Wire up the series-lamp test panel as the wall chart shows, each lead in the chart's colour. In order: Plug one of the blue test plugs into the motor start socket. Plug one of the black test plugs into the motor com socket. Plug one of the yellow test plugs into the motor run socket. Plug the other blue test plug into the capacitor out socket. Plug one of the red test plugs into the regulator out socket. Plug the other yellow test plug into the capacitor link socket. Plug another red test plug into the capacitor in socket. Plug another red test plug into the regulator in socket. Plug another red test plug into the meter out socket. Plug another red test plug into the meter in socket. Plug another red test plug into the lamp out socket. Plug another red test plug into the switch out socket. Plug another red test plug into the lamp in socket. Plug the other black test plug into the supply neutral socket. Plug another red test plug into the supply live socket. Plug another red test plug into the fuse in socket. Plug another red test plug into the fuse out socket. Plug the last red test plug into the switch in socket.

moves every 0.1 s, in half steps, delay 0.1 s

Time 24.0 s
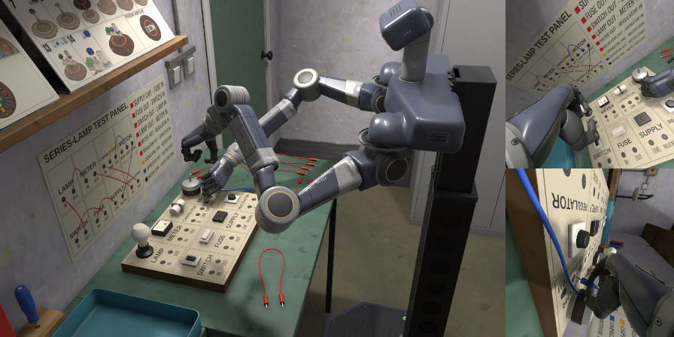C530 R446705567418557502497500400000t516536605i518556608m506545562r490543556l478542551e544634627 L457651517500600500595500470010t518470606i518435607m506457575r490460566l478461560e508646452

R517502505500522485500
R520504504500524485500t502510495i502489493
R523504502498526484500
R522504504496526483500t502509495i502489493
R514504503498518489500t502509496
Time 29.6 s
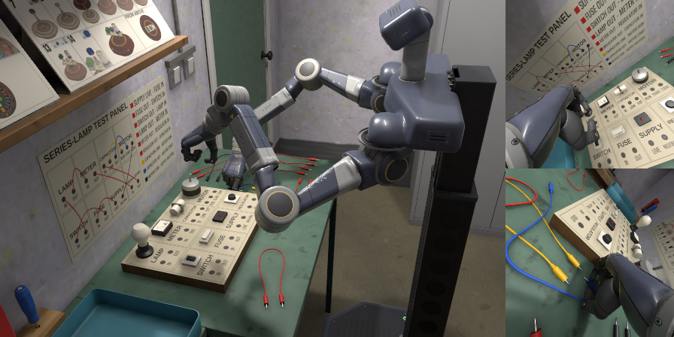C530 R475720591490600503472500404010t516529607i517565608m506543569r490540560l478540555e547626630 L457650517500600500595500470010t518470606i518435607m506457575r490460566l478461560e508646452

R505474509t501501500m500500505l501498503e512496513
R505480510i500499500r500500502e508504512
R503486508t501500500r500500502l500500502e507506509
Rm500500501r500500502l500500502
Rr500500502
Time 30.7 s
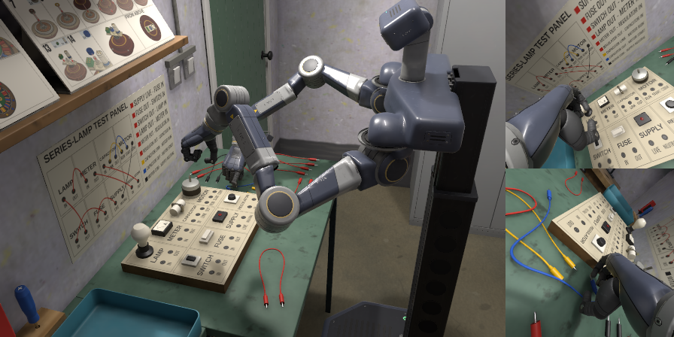C530 R475715593490599503472500404026t516518609i516577611m506543574r490540566l479539559e549625634 L457650517500600500595500470010t518470606i518435607m506457575r490460566l478461560e508646452

R504492501t500482515i499517514e506508507
R504490501t501486510
R503488499
R503484499t500498501
R504482500t499500500
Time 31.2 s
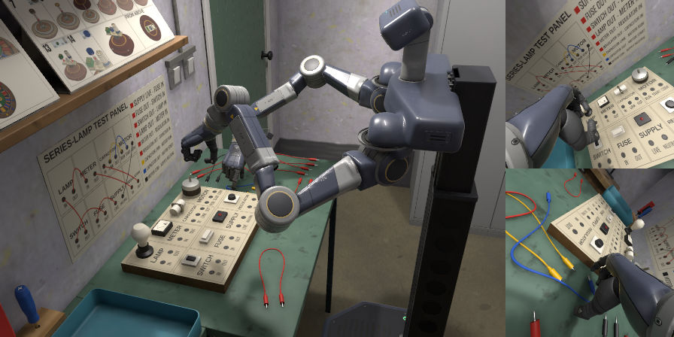C530 R476712593490599503472500404054t516500625i515594625m506543574r490540566l479539559e551625635 L457651517500600500595500470010t518470606i518435607m506457575r490460566l478461560e508646452

R504480500
R503480499
R504480500
R504480500
R504480500
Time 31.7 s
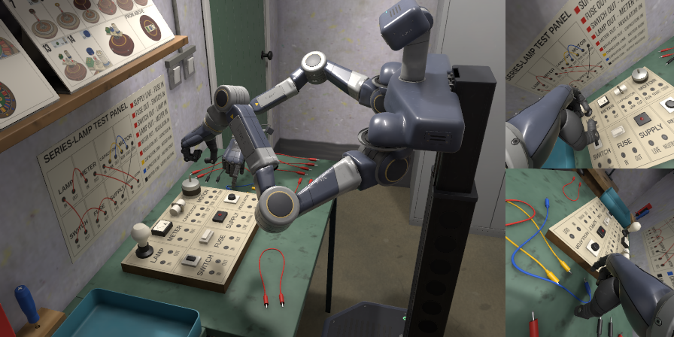C530 R476707593490599503472500404054t515500625i515594625m506543574r490540566l479539559e552621635 L457651517500600500595500470010t518470606i518435607m506457575r490460566l478461560e508646452

R504482500
R504486500
R502490501
R502494501
hold
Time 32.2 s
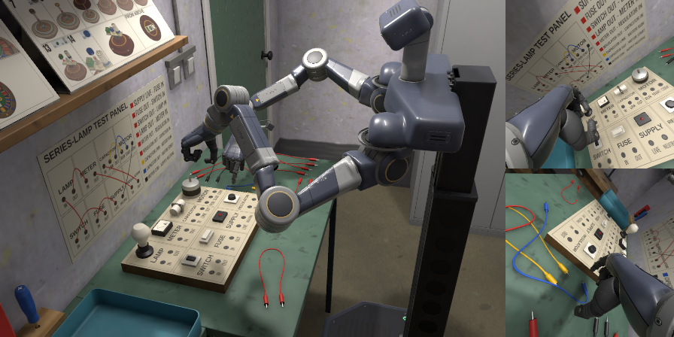C530 R476704593490599503472500404054t515500625i515594625m506543574r490540566l479539559e552619635 L457651517500600500595500470010t518470606i518435607m506457575r490460566l478461560e508646452

hold
R499486497500502500500t500503500i500495499
R496474499500508500500t500507496i500488487
R492482499498520499500t500510489i501487483
R488498504497532497500t501512483i502490486
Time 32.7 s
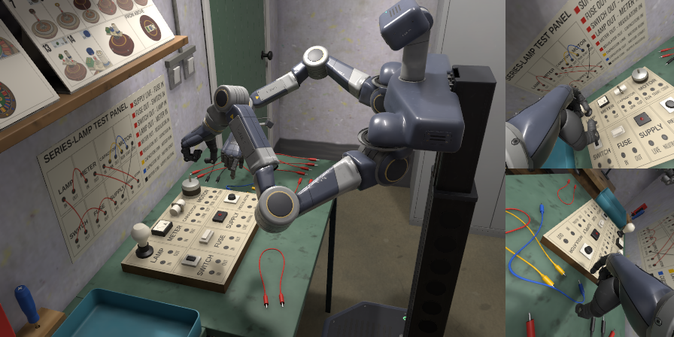C530 R475701592491600503465500406039t515508620i515581614m506543574r490540566l479539559e553616635 L457651517500600500595500470010t518470606i518435607m506457575r490460566l478461560e508646452

R487510506498540495500t501510486i502490494
R487516506498544495500t501512492i501489498
R487520506497546497500t501510498i501489500e496504499
R487522506497544497500t501511499i500495500e496508499
R489526506497542497500t500503500e490506492
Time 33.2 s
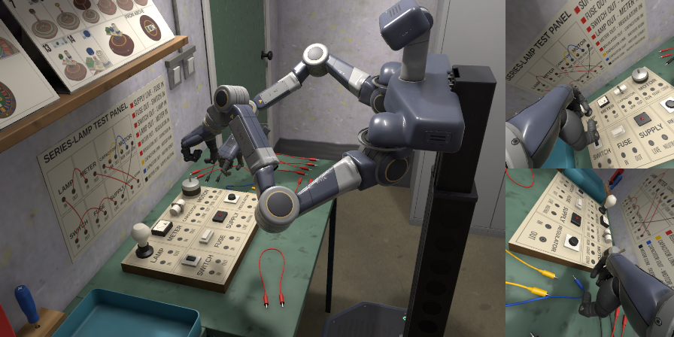C530 R471705594497600502431500428014t517525607i517566608m506543574r490540566l479539559e552615634 L457651517500600500595500470010t518470606i518435607m506457575r490460566l478461560e508646452

R490526505497542497500t500503498i501493497m500500498r500500499l500501499
R490528503496536499500t500499500i500498500m500501500r500500501l500501501
R493528502496528499500t500502500m500500501r500500501l500500501
R497528501498518499500t501505499i501496499m499500500r500500499l501500500
R497522501t500502500i500501500m500500501r500501500l501500500
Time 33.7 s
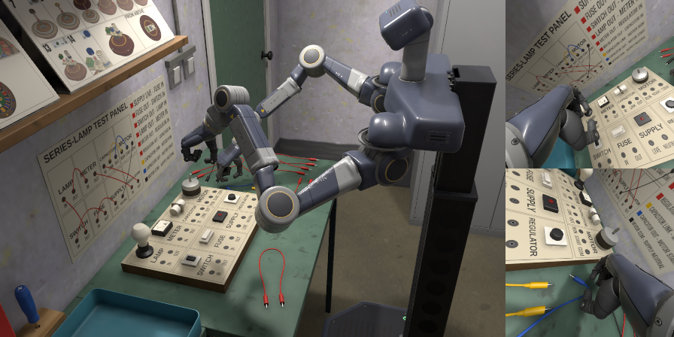C530 R468713595500600500413500451009t517529606i518563607m506543574r490540566l479539559e549615629 L457651517500600500595500470010t518470606i518435607m506457575r490460566l478461560e508646452

R500514500
R502504501500500500500r500500501
hold
hold
R498510495500496500500
R494524489500494500500
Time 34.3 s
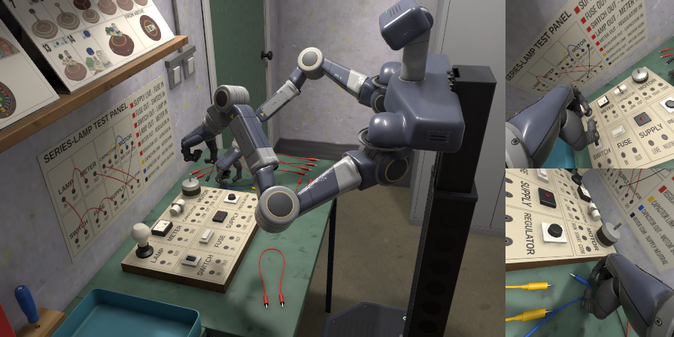C530 R468715595500600500412500452009t517530606i518564607m506544575r490540566l479539560e548617629 L457651517500600500595500470010t518470606i518435607m506457575r490460566l478461560e508646452

R495530490
R499526497499498502500
R502520501
R502512501
hold
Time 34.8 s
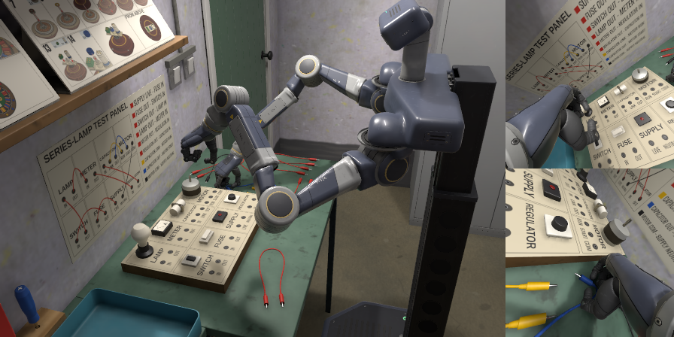C530 R467723593500600499414499449009t517530606i518564607m506544575r490540566l479539560e546623629 L457651517500600500595500470010t518470606i518435607m506457575r490460566l478461560e508646452

hold
hold
Rt500504501i500497501
Ri500496501
Rt500504500i500496500
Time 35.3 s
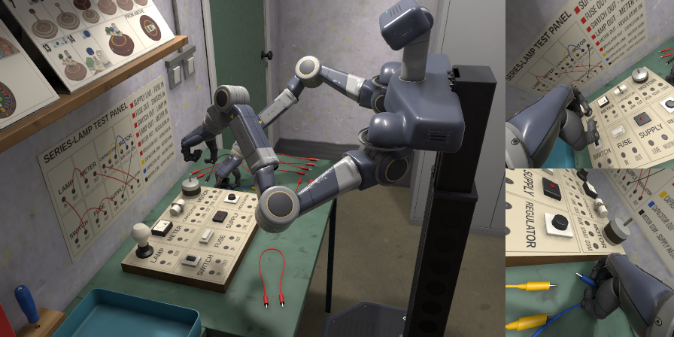C530 R466722593499600499414499449006t517532607i518562608m506543575r490540566l479539560e546623629 L457651517500600500595500470010t518470606i518435607m506457575r490460566l478461560e508646452

Rt500503500i500495500
Ri500495500
Rt500502500
Rt501501499i501497499m500500499r500500499
Rt502508495i502492495m500500497r500500497l500500498
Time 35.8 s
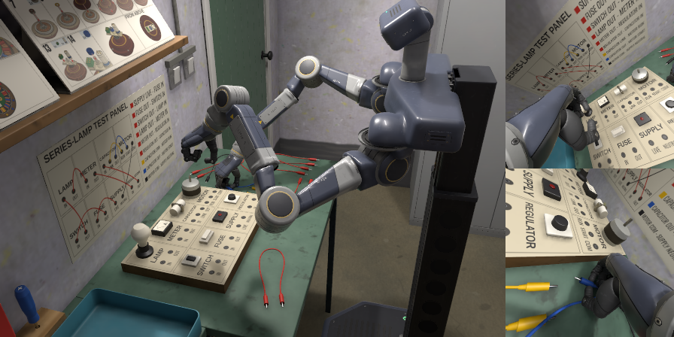C530 R466722593499600499414499449002t517534607i518558608m506543574r490540566l479539560e546623629 L457651517500600500595500470010t518470606i518435607m506457575r490460566l478461560e508646452

Rt502514492i503486492
Rt502515492i503486492m500500497r500500497l500500497
Rm500500497r500500497
Rm500500497r500500497l501500498
Rm500500497r500500497l501501498
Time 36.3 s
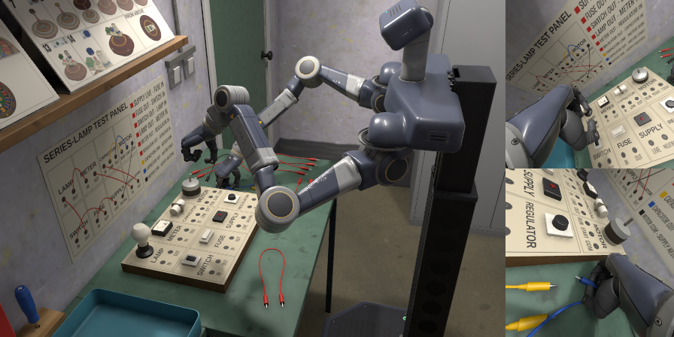C530 R467723593499600499414499449000t518536605i519556607m507544569r490540561l479539556e546624629 L457651517500600500595500470010t518470606i518435607m506457575r490460566l478461560e508646452

R504498501i503486492m500500497r500500497l500501498
R504494501
R502490501m500500497r500501497l500500498
R500488500
R503492499
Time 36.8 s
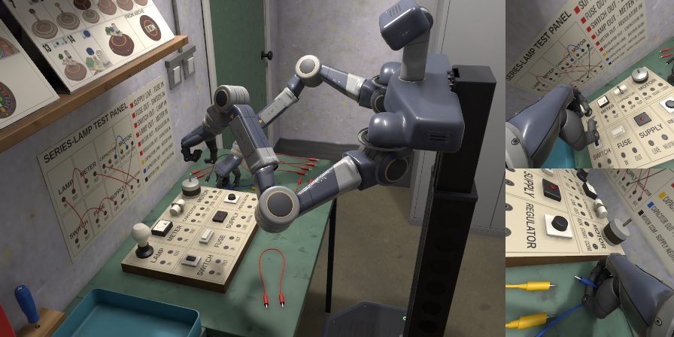C530 R467721593499600499414499449000t518536606i519556607m507544565r491541557l479540553e546622629 L457651517500600500595500470010t518470606i518435607m506457575r490460566l478461560e508646452

R503496499m500501498r499501499l500501499
hold
hold
R501482498r500502499l500501499
R498462495502498501500
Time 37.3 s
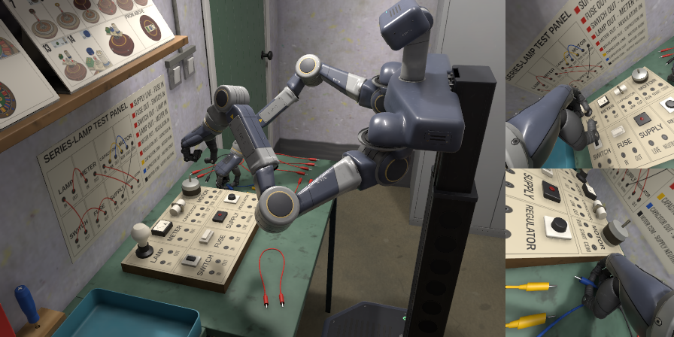C530 R467720593500600499414499449000t518536606i519556607m507545563r490542556l478541552e546621629 L457651517500600500595500470010t518470606i518435607m506457575r490460566l478461560e508646452

R491440486507492505500
R482430476513484510500e497462480
R477440470520474514500e495476481
R477460470525466518500e492490482
R478476474527464524500e491500486
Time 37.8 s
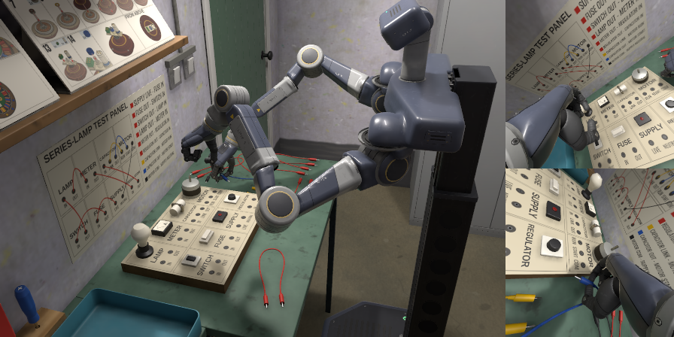C530 R461705588488598513425500434000t518536606i519556607m507545563r490543556l478542551e546612624 L457651517500600500595500470010t518470606i518435607m506457575r490460566l478461560e508646452

R479482472526464527500e491506490
R479484472521464528500e493510495
R480488473519464529500e493520502
R480492473518464531500e496532511
R482498474516466530500
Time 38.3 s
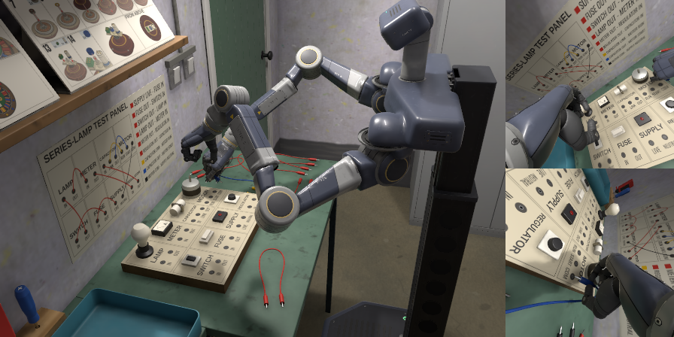C530 R453701580456587523452499412000t518536606i519556607m507545563r490543556l478542551e545615623 L457651517500600500595500470010t518470606i518435607m506457575r490460566l478461560e508646452

R482500476512468529500
R483502476510468530500
R486502480508470529500
R489502483507472526500
R491504486506474524500
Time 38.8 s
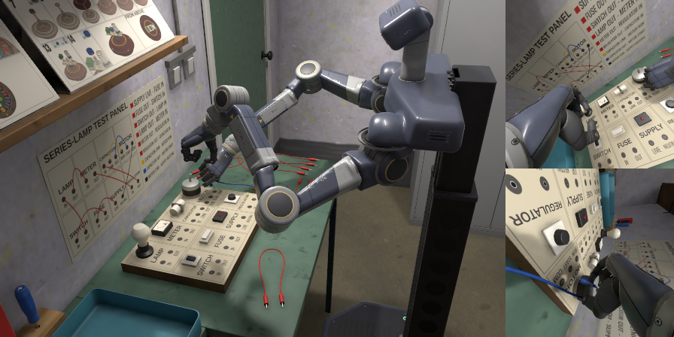C530 R447701574430570514480500402000t518536606i519556607m507545563r490543556l478542551e546633631 L457651517500600500595500470010t518470606i518435607m506457575r490460566l478461560e508646452

R491506486504476523500
R492506486501480520500
R494506489500484517500
R495508490501486513500
R497510490500490511500
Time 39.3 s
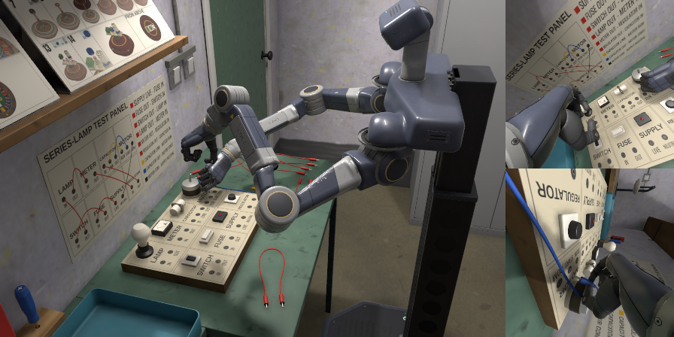C530 R444703570418557502497500400000t518536606i519556607m507545563r490543556l478542551e551654632 L457651517500600500595500470010t518470606i518435607m506457575r490460566l478461560e508646452

R499512491500494506500
R500514494
R501508496
hold
hold
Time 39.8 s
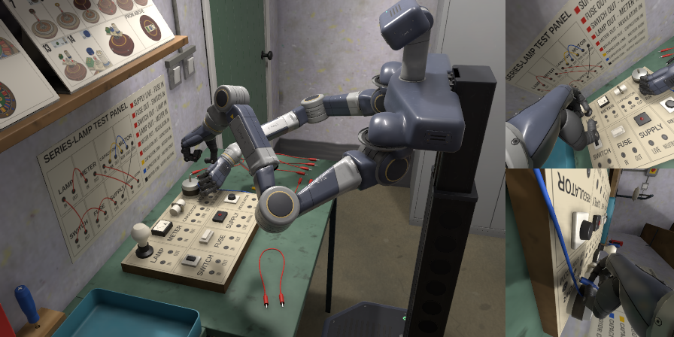C530 R443705568416554500500500400000t518536606i519556607m507545563r490543556l478542551e551659630 L457650517500600500595500470010t518470606i518435607m506457575r490460566l478461560e508646452

R504496500
R505492498
R506492496
R509494493
R510500495
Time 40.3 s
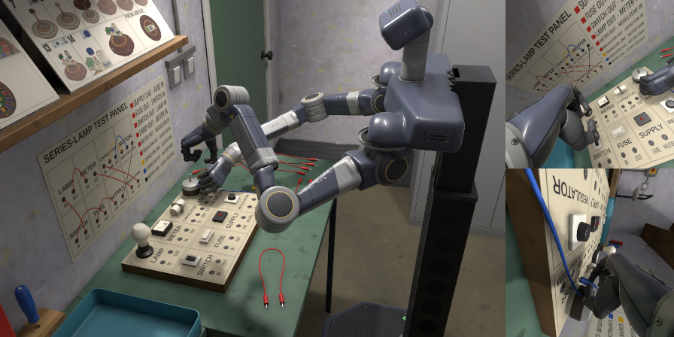C530 R444705567416554500500500400000t518536606i519556607m507545563r490543556l478542551e551658631 L457651517500600500595500470010t518470606i518435607m506457575r490460566l478461560e508646452

R506502500
R507504503
R509502504
R507504503
R504506501
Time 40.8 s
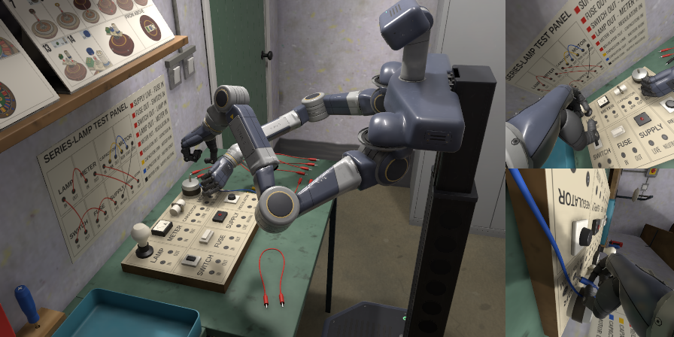C530 R446706568416554500500500400000t518536606i519556607m507545563r490543556l478542551e552658632 L457651517500600500595500470010t518470606i518435607m506457575r490460566l478461560e508646452

hold
hold
hold
R508500501500508496500
R514498501500516489500t502513493i503487493
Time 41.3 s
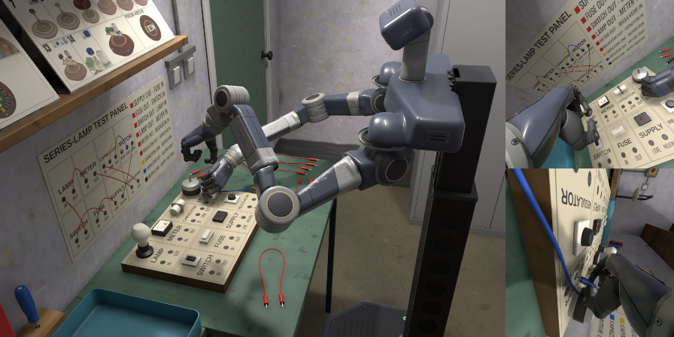C530 R446706568417555502497499400000t517536606i519556607m507545563r490543556l478542551e551657632 L457651517500600500595500470010t518470606i518435607m506457575r490460566l478461560e508646452

R519498501500522485500t502512494i503488494
R520500499498524482500t501511494i502489494
R520502499497526480500t502511495
R522504500497526481500
R514502501498518489500i502489494
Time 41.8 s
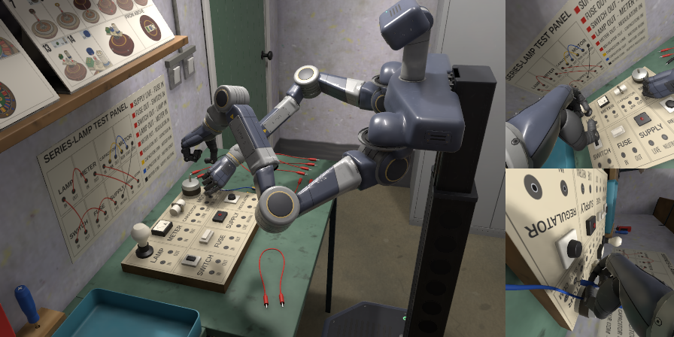C530 R450706569429568518475499403000t516536606i518556608m507545563r490543556l478542551e542626624 L457651517500600500595500470010t518470606i518435607m506457575r490460566l478461560e508646452

R507502503t503511495
hold
hold
Rt503514492i503486491
R508508501t504520487i505480486r500500501
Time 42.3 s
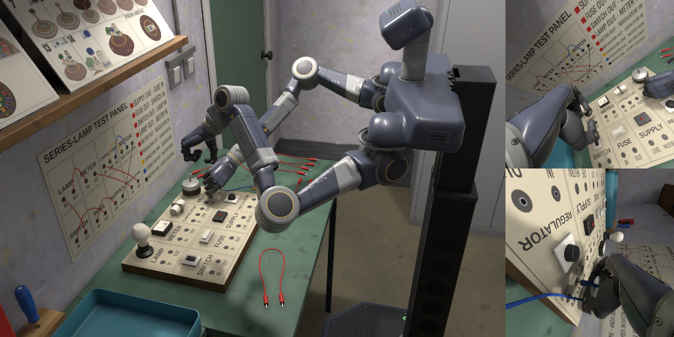C530 R450706569430569520472500404000t517536606i518557608m507545563r490543556l478542551e542622622 L457651517500600500595500470010t518470606i518435607m506457575r490460566l478461560e508646452

R509514504t504521486i505480485
R509518504
R507516503r500500499
R509518504
R509522506
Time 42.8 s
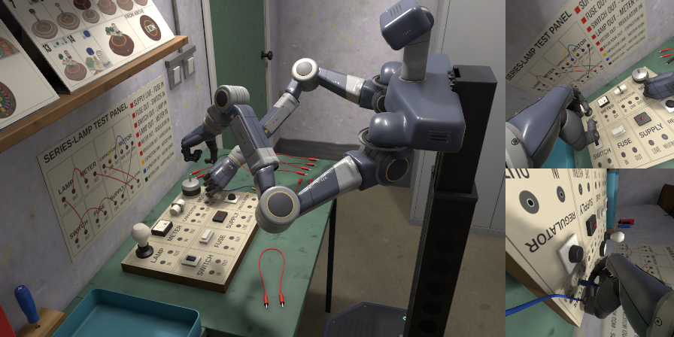C530 R451708569430569520472499404000t516536606i518557608m507545563r490543556l478542551e541624622 L457650517500600500595500470010t518470606i518435607m506457575r490460566l478461560e508646452

R507522503
R507522503
R506520502
R506520500
R506524500
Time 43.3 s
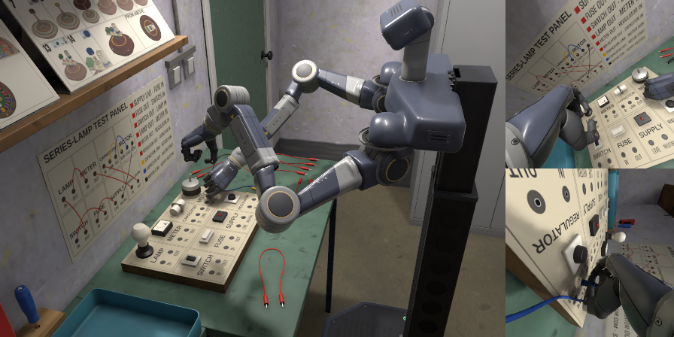C530 R451709569430568520472499404000t516536605i518557608m507545563r490543556l478542551e541626622 L457650517500600500595500470010t518470606i518435607m506457575r490460566l478461560e508646452

hold
R506524502
hold
hold
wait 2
Re501514503
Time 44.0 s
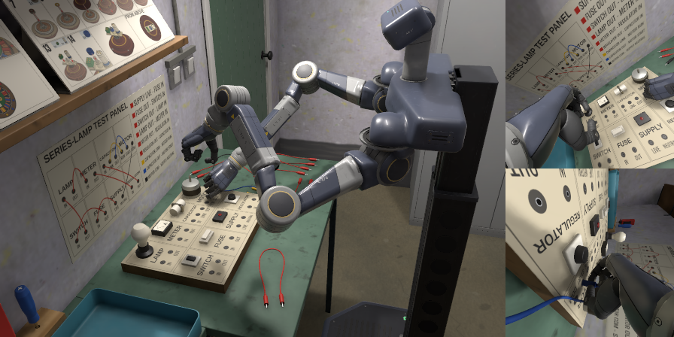C530 R451710569430568520472499404000t515536605i518557608m507545563r490543556l478542551e541626622 L457650517500600500595500470010t518470606i518435607m506457575r490460566l478461560e508646452

Re500522504
hold
Re500522504
hold
hold
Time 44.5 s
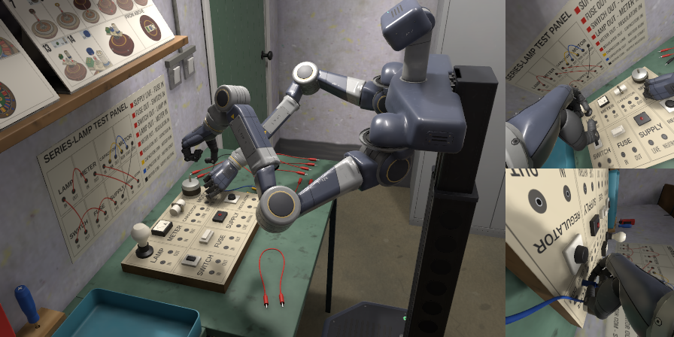C530 R451710569430569520472499404000t515536605i518557608m507545563r490543556l478542551e542628623 L457650517500600500595500470010t518470606i518435607m506457575r490460566l478461560e508646452

Re499518502
Re499518502
Re501518503
Re501520503
Re502524507 Le499502502
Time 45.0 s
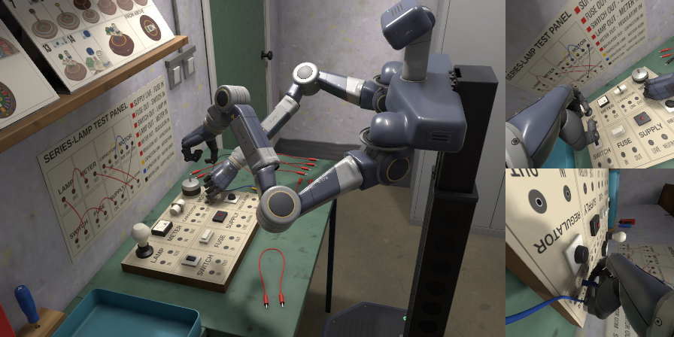C530 R451710569430569520472499404000t515537605i518557608m507545563r490543556l478542551e542629624 L457651517500600500595500470010t518470606i518435607m506457575r490460566l478461560e508646452

hold
Re502524505 Le499502502
hold
Re502526505 Le499502502
hold
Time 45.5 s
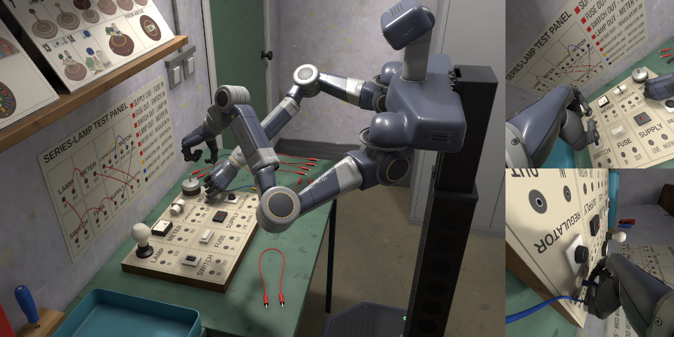C530 R451710569430569519472499404000t514537605i518557608m507545563r490543556l478542551e543631626 L457650517500600500595500470010t518470606i518435607m506457575r490460566l478461560e508647453

Re503528508
hold
R506518502t506519489i505479486e508538512
R504508501502500501500t505513494i503486491m500500503r500499502l500499501e505528509
R500500500t504501500i501498497m500499506r500499504l501498505e500504500
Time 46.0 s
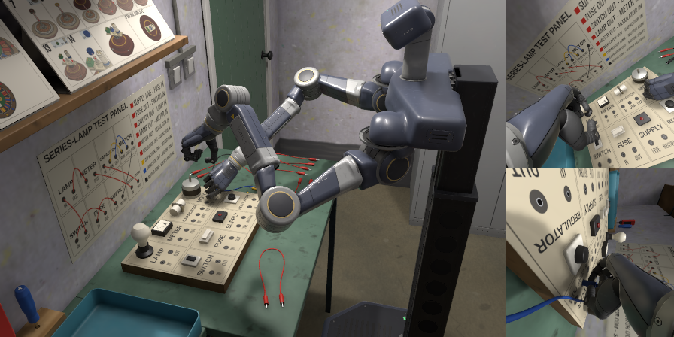C530 R451710569430569519472499404000t514537605i518557609m507545563r490543556l478542551e545636629 L457651517500600500595500470010t518470606i518435607m506457575r490460566l478461560e508647453

R500498500t503493503i499506499m500499510r500498509l501497506
Rt503492502i499508500r500499505l501498506
Rt501493501i499508500m500500503
R504496500t500497500i499503500m499500503r500500502
R517482494t499500500m499500504l500500501
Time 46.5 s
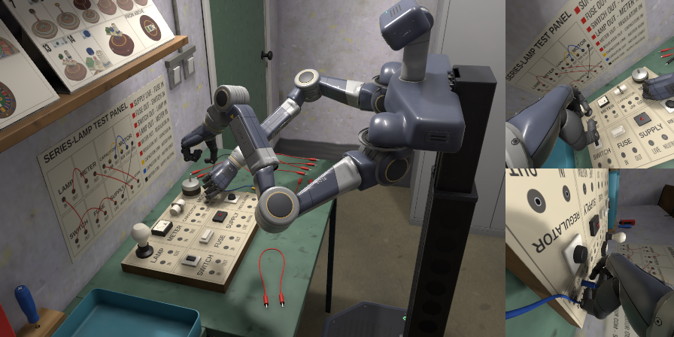C530 R451709569430569520472499404011t518529607i518566608m507543571r490541563l479539558e545636629 L457650517500600500595500470010t518470606i518435607m506457575r490460566l478461560e508647453

R531458493t500501500i500499500m499501504l500500501
R539428509m500501501r500499501
R540412529
R533432554500506504500
R524462572502514505500
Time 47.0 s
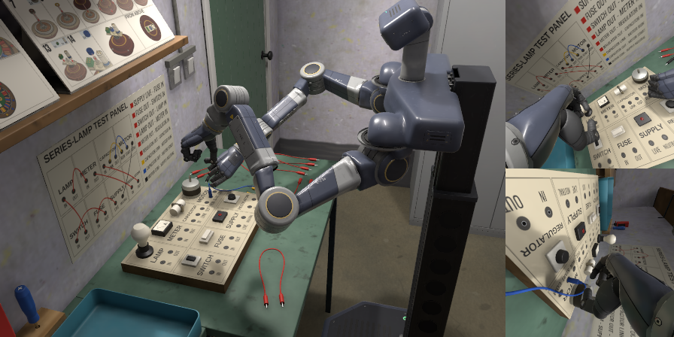C530 R458693573429568520472499404010t518529607i517565608m506544575r490540566l479539559e554628639 L457650517500600500595500470010t518470606i518435607m506457575r490460566l478461560e508647453

R517484567502520505500
R513494550502522505500
R510498536502522505500
R509498532501524503500
R510500530502524501500
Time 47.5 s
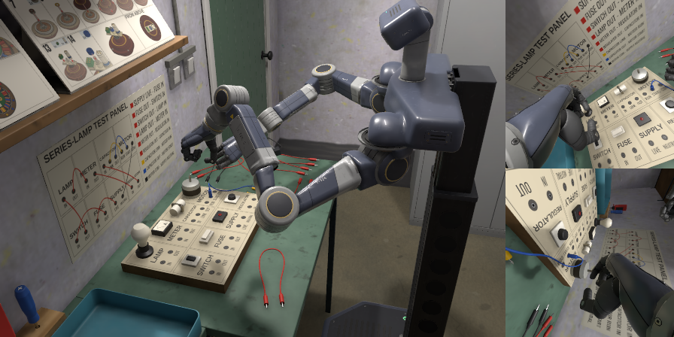C530 R462690588432564534454499411010t518529607i517565608m506544574r490540566l479539559e563640647 L457651517500600500595500470010t518470606i518435607m506457575r490460566l478461560e508647453

R511500532502526501500
R510500536501528503500
R508502540499530502500
R507502543498534499500
R505502547497538497500e492512493
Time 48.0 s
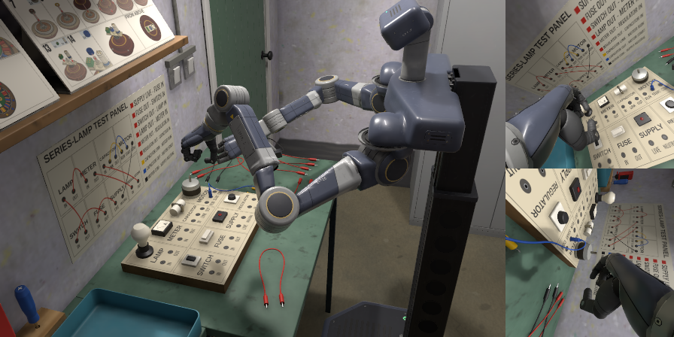C530 R465690598443564551433499426010t518529607i517565608m506544574r490540566l479539559e565649647 L457650517500600500595500470010t518470606i518435607m506457575r490460566l478461560e508647453

R503506548496540494500e484506487
R500506545495542496500e481508484
R498506538491542494500
R497506535490542494500
R497508531487542495500
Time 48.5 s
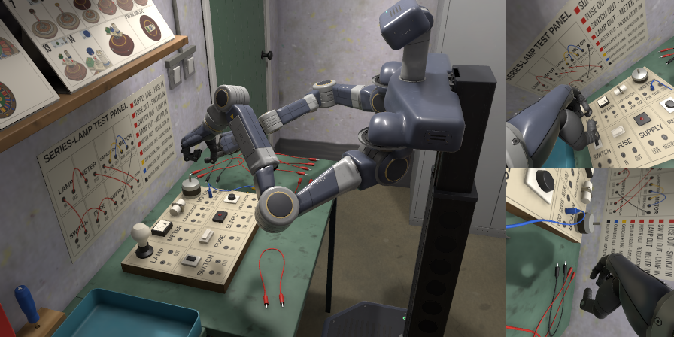C530 R465692611469570564410499457010t518529607i517565608m506544574r490540566l479539559e561651643 L457650517500600500595500470010t518470606i518435607m506457575r490460566l478461560e508647453

R496510526485544494500
R494510521483544495500
R490510515477542498500e470504471
R484516507470536499500
R482520497461530500500
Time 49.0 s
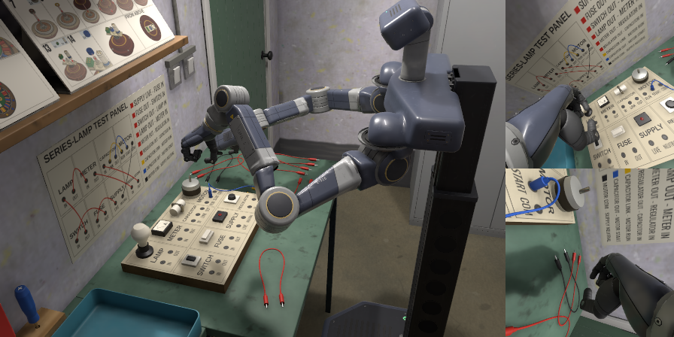C530 R464696617498582557400499497010t518529607i517565608m506544574r490540566l479539559e554654636 L457651517500600500595500470010t518470606i518435607m506457575r490460566l478461560e508647453

R482526485454522501500
R482530476451518504500
R483532478450514506500
R487536489452510507500
R494544509463506507500e524534505
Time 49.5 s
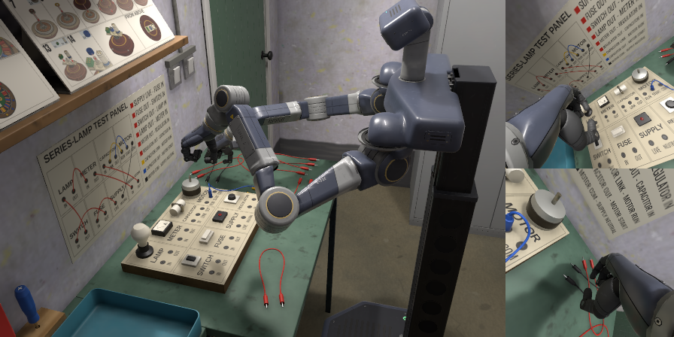C530 R458705611503599516401500515010t518529607i517565608m506544574r490540566l479539559e555663633 L457651517500600500595500470010t518470606i518435607m506457575r490460566l478461560e508647453

R500546522474504507500e525538503
R503540520e519534497
R502528511
R502512505500500500500
hold
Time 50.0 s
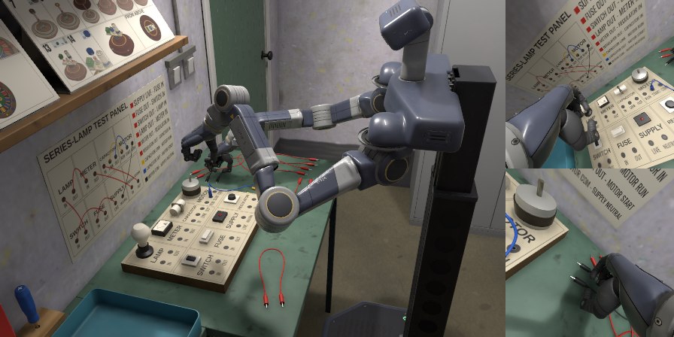C530 R458715614500600500402500518010t518529607i517565608m506544574r490540566l479539559e559669633 L457650517500600500595500470010t518470606i518435607m506457575r490460566l478461560e508647453

hold
hold
L511498500500508500500
L517500500500518500500e507504488
L523504502499528502500
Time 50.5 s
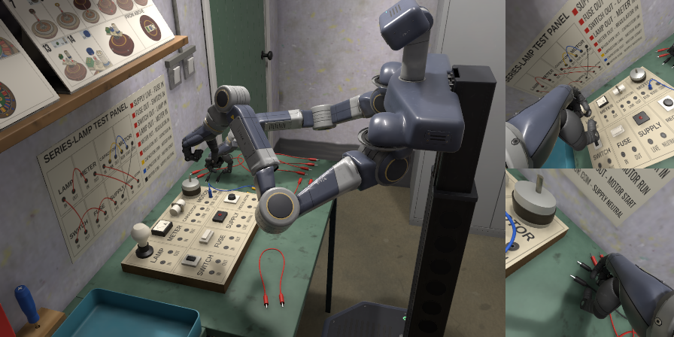C530 R458715614500600500402500518010t518529607i517565608m506544574r490540566l479539559e559669633 L459651517500600500593500464010t518470606i518435607m506457575r490460566l478461560e509647451

L528510506500540500500
R503500499 L530514512500546500500
L529516514500548500500
L531516514500550500500
L532516512502552501500
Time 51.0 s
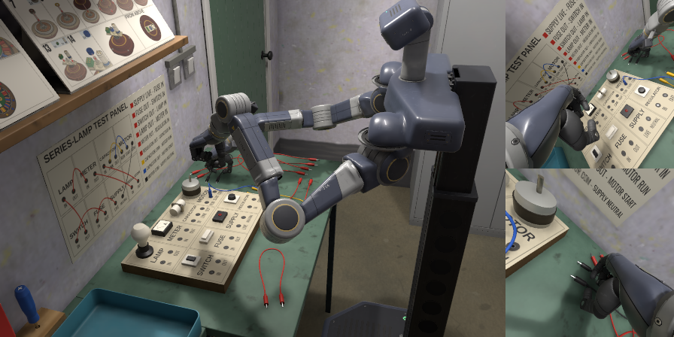C530 R458715614500600500402500518010t518529607i517565608m506544574r490540566l479539559e559669633 L466655520499600499570500429010t518470606i518435607m506457575r490460566l478461560e511654449

L534518513500550500500
L535520516501550498500e503516503
L537520516501552498500
R502498501 L537522515500550500500
L538524517500550500500
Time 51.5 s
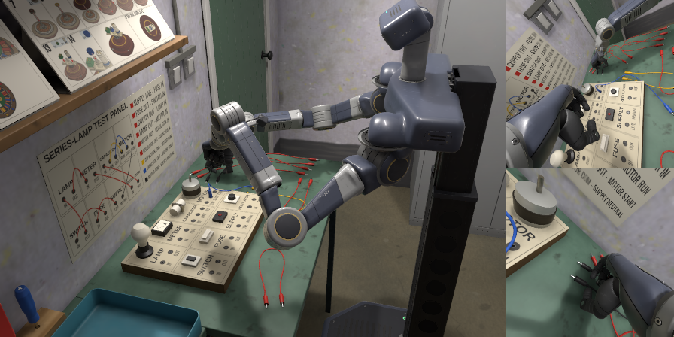C530 R458715614500600500402500518010t518529607i517565608m506544574r490540566l479539559e559669633 L475660524499600500529500404010t518470606i518435607m506457575r490460566l478461560e512659451

L540526518500552500500
L542528519500552500500
L543530517498552499500
L543530517498552499500e495510517
L542532519500552500500e496500509
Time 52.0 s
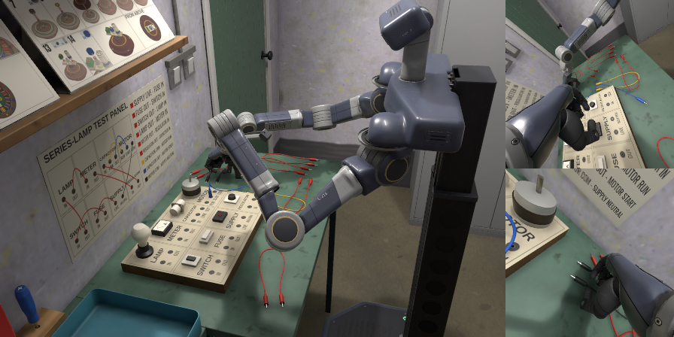C530 R458715614500600500402500518010t518529607i517565608m506544574r490540566l479539559e559669633 L486668529499600500479500402010t518470606i518435607m506457575r490460566l478461560e512664455

L540532518500550500500e494490504
L541534516500550500500e491486505
L541536516501552498500e490488509
L541536516501552498500e489486513
L539538515500552500500e487484516
